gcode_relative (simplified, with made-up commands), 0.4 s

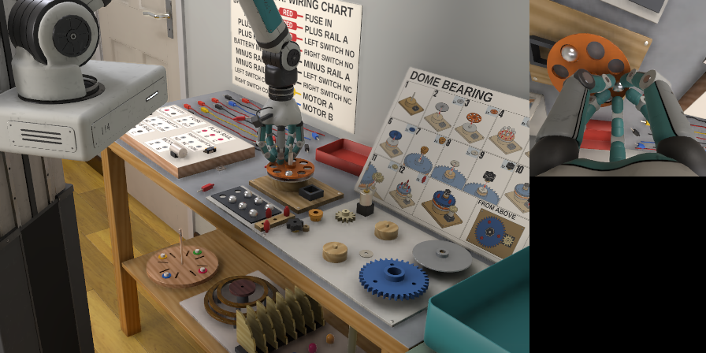R 335 475 62, 0 0 -100, -27 96 0, 23, tips 0 -19 147, 19 -6 147, 12 16 146, -12 16 147, -18 -6 147. Base. Camera 686 -938 682, -24 87 -42, 96 27 0

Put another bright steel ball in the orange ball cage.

G91 G1 X0.4 Y0.4 Z15.4 A0.0 B0.0 C0.0 S25.1
